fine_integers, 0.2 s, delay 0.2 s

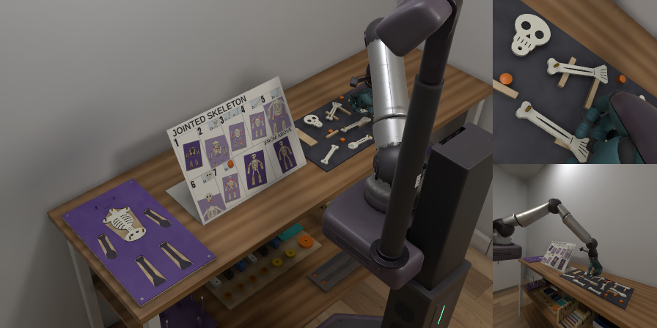R 482 -406 56, -33 1 -94, 93 -13 -33, 12, tips 17 28 107, 18 66 107, 6 43 74, -10 40 66, -21 39 59. Base. Camera -564 1021 1364, 57 -49 -66, -65 -76 0
48202,-40566,5591,-21658,-19046,3602,1198,1696,2780,10688,1763,6609,10744,622,4347,7424,-1024,3989,6625,-2113,3907,5930,0,0,0

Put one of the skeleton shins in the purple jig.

48415,-40976,5505,-21679,-19072,3606,1224,1691,2782,10688,1763,6599,10736,621,4355,7442,-1029,3983,6615,-2158,3884,5951,-2,11,-1
